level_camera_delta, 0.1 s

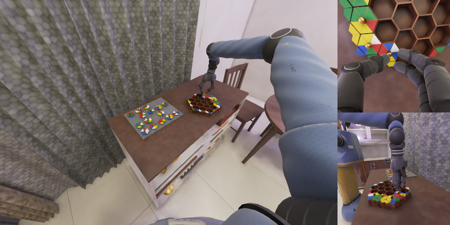R 325 574 905, -6 100 -2, -100 -6 -4, 12, tips 0 -19 176, 15 18 178, -15 14 177. Base. Head -10 42. Camera 661, 0 68 74, 100 0 0

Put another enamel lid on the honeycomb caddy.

R461492470500498500502t500500500i500500500m500504501 B500500500
